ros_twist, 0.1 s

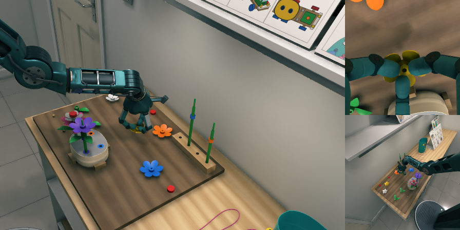R 575 -81 887, -1 0 -100, -80 -60 1, 12, tips 0 -13 135, 15 9 136, -12 7 136. Base. Camera 119 -850 1634, 49 62 -61, 82 -58 7

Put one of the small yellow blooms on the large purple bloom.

twist: {linear: {x: -0.008, y: -0.004, z: 0.095}, angular: {x: 0.00, y: 0.00, z: 0.00}}
gripper: {position: 0.000}
thumb: {thumb_x: 0.000, thumb_y: 0.000, thumb_z: 0.000}
index: {index_x: 0.000, index_y: 0.000, index_z: 0.000}
middle: {middle_x: 0.000, middle_y: 0.000, middle_z: 0.000}
cmd_vel: {linear: {x: 0.000, y: 0.000}, angular: {z: 0.00}}
